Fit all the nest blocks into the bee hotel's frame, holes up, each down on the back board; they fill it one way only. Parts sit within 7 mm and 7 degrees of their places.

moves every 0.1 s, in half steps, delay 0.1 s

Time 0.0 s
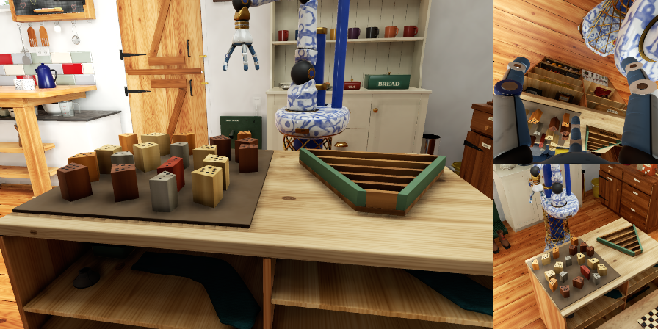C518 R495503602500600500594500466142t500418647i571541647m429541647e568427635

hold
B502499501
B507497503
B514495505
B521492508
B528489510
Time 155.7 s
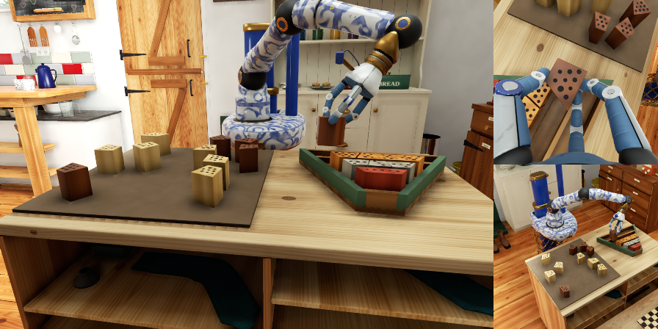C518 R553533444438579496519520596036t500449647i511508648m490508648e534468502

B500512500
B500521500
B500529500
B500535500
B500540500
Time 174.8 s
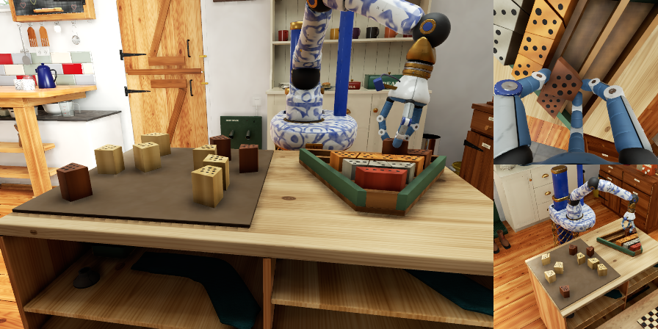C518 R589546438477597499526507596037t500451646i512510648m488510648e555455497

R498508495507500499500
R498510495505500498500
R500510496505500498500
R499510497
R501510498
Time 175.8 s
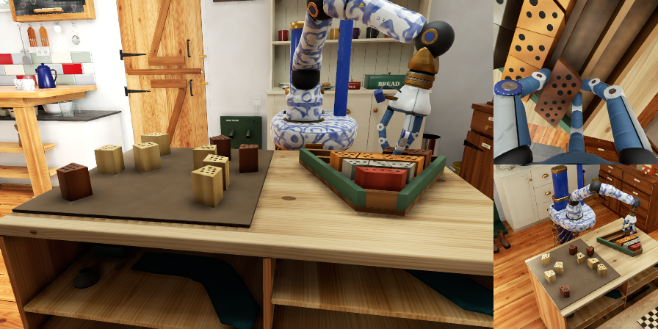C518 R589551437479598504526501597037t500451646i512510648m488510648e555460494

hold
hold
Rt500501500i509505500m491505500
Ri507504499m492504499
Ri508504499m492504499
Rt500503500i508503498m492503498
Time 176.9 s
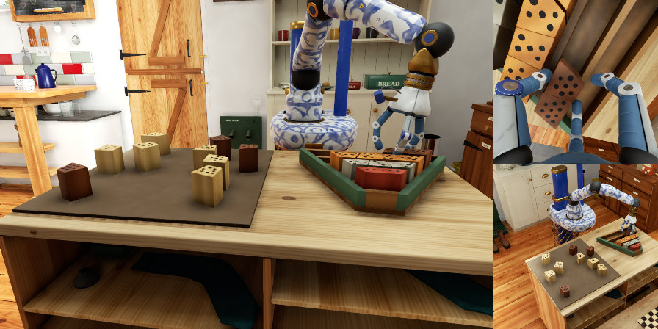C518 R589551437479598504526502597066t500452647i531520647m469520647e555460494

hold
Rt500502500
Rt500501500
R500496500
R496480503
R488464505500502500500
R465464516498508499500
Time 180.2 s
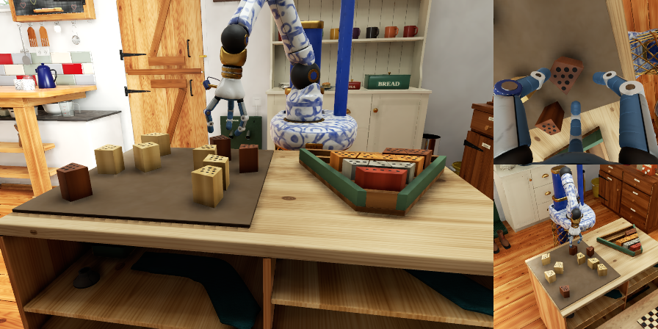C518 R484546485488599506589508545068t500441647i529517649m471517648e523436540

Ri488493499m512493499
Ri489493498m511493498
Rm509495498
hold
hold
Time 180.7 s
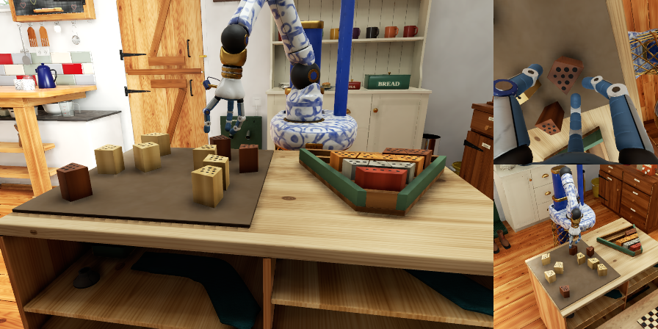C518 R484546485488599506589508545050t500437647i516509647m484509647e523436540

hold
R500508500
R499516502
R497524501
R498528499
R498526499
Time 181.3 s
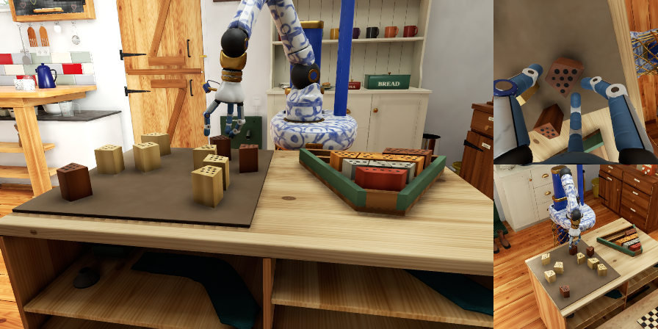C518 R484550485488599506589508545050t500437647i516509647m485509647e520437538

R498518499499500502500
R496510498
R495504497
hold
hold
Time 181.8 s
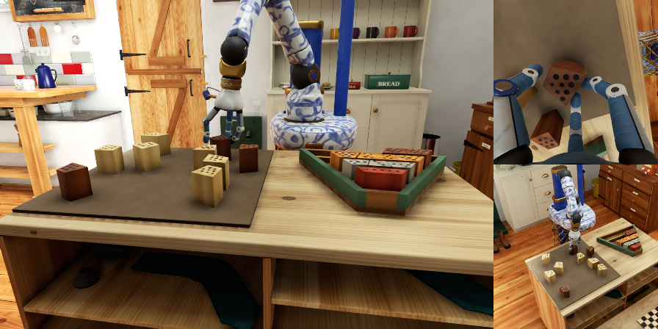C518 R483553485487599506589509545050t500437647i516509647m485509647e519438537

hold
Rt500516500
hold
Rt500514500
Rt500509499
Rt500513499i499498499m501498500
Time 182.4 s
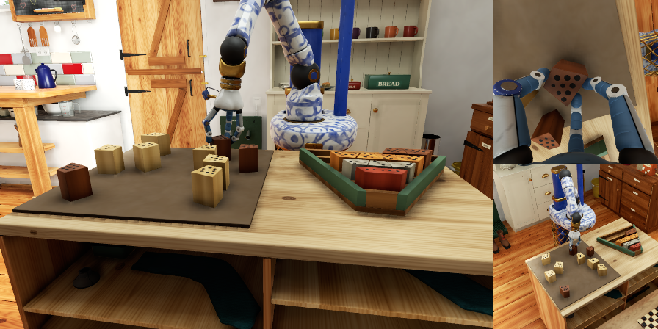C518 R483553485487599505589509545043t500449647i515510647m485510647e519438537

Rt500516498i499496499m501496500
Rt500518497i498494498m501494499
Rt500519497i498491498m501491499
Rt500520497i498489497m502488497
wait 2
R514480494500496500500
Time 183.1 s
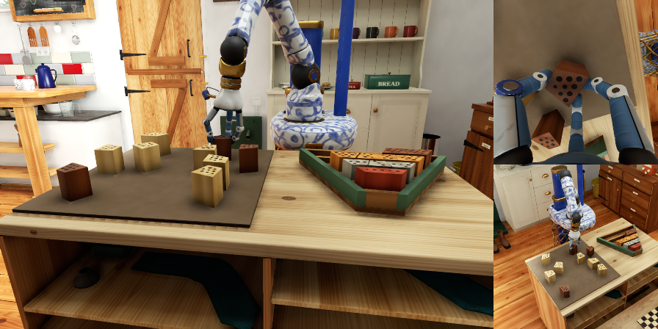C518 R483553485487599505589509545041t500452647i515511647m485511648e519438537

R535454484500492500500
R565422470499484502500
R591406459499476502500
R614422448499470502500
R627448441497466501500
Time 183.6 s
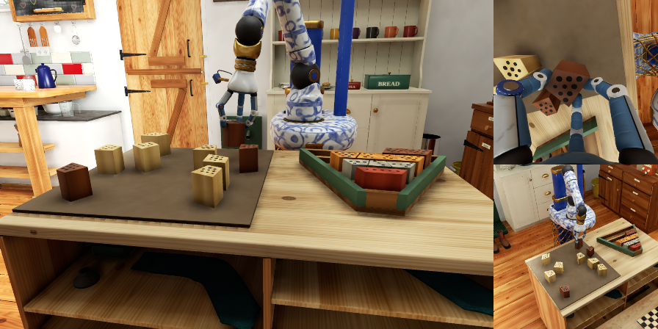C518 R499536477485599502581511557041t500452647i515511647m485511648e534431541

R632476440498466499500
R634492441498466499500
R633500438497464501500
R634500436497464501500
R635500439497464501500
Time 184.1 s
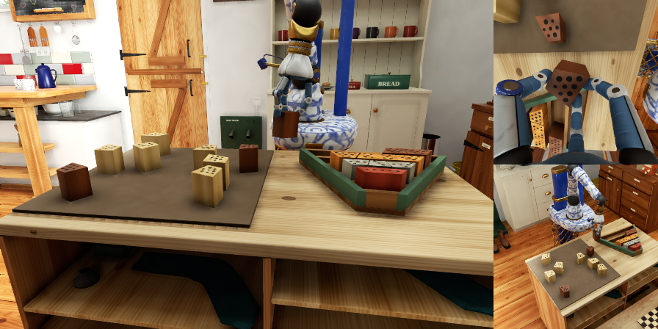C518 R535531460483598495558514580041t500452647i515511647m485511648e540432534

R632500440496466500500e504524439
R631502442496466498500
R620508445496468498500
R596524457496476498500
R569538470496482498500
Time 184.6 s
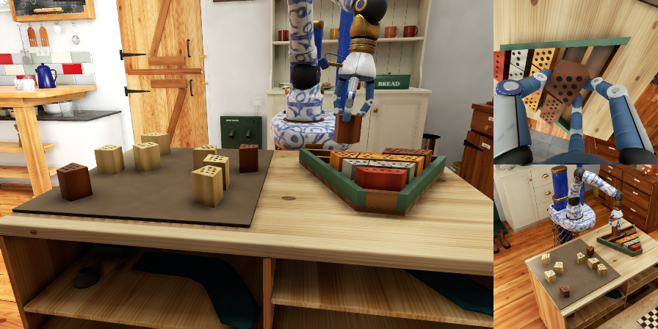C518 R569533445485598489531515594041t500452647i515511647m485511648e543440516

R536538483
R513528493498496499500
R501516498
R500508500
hold
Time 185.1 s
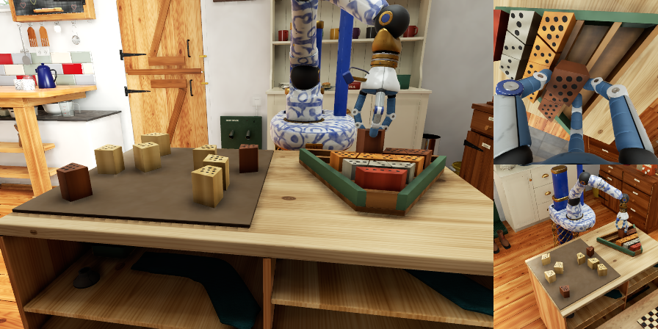C518 R576541441486598487525516595041t500452647i515511647m485511648e544444511

R497502501
hold
R500500500
hold
hold
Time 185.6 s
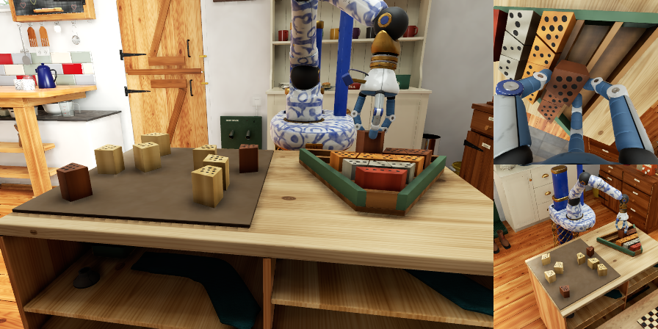C518 R576541441486598487525516595041t500452647i515511647m485511648e544444511

hold
R504502502
R508504502497500501500
R508504502
R504504500
R500506500
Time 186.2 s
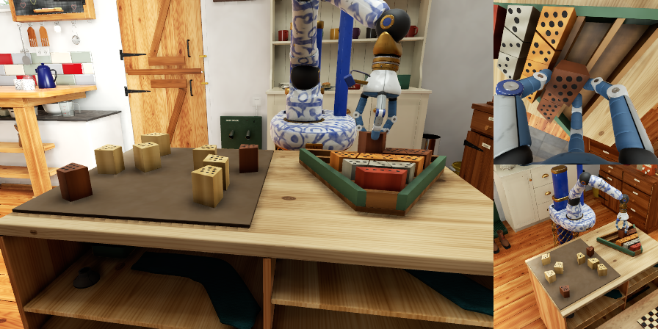C518 R577542442486598486525517595041t500452647i515511647m485511648e545444510

R500508500
R502508501
R503506504
R503504504
R502504501502500501500
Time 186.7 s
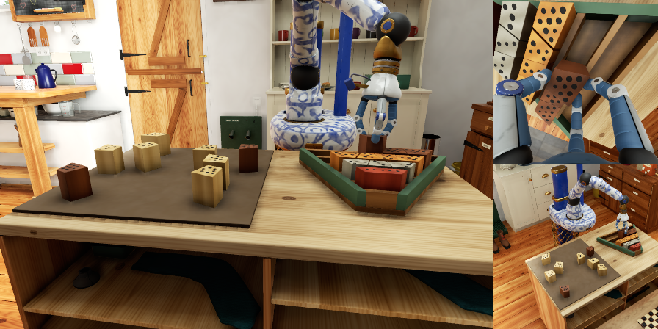C518 R578544442486598486525518595041t500452647i515511647m485511648e545444510

R501506498504500500500
R500508496508500497500
R498508495508500497500
R496508494508500497500
R499508493508500497500
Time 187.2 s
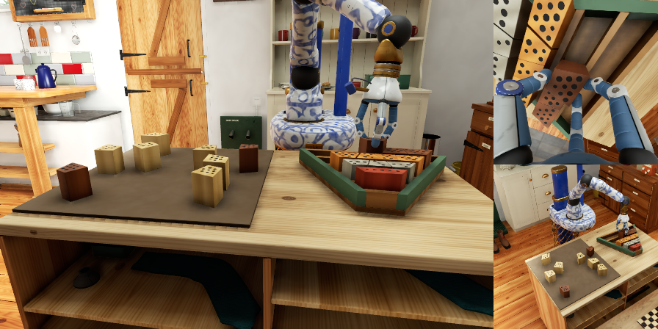C518 R578546441487599491525512596041t500452647i515511647m485511648e544448506

R498510495508500497500
R500510496505500498500
R499508497503500499500
R501508498
R501510498
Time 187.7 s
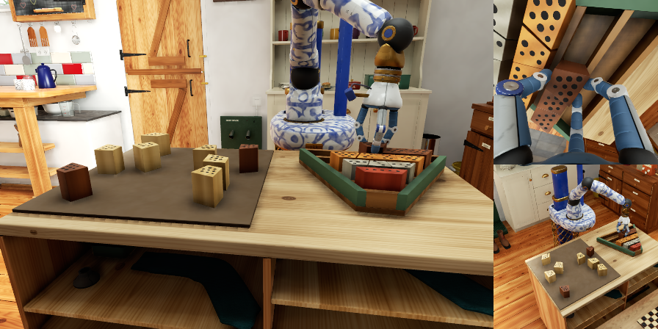C518 R577549440489599497525506597041t500452647i515511647m485511648e543451502

R501510498
R500510500t500501500i499495499m500495498
R500508500t500502500i499492498m500492497
Ri498490497m500490496
Rt500507499i498488497m500488496
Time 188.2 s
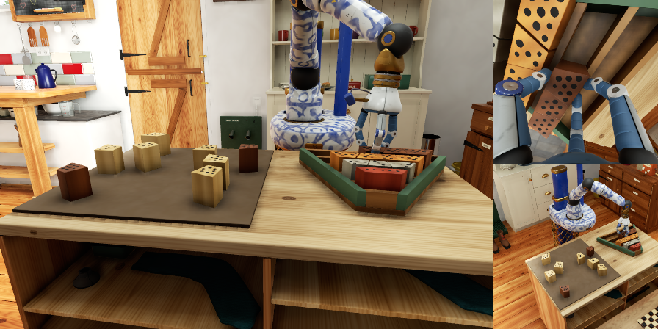C518 R578551440489599497526506596042t500450647i516510647m485511646e544452502

Rt500510499i497488497m500488497
Rt500514498i497488497m500488498
R500500496
Rt500505500i502501500m498501500
Rt500508500i509505500m492504499
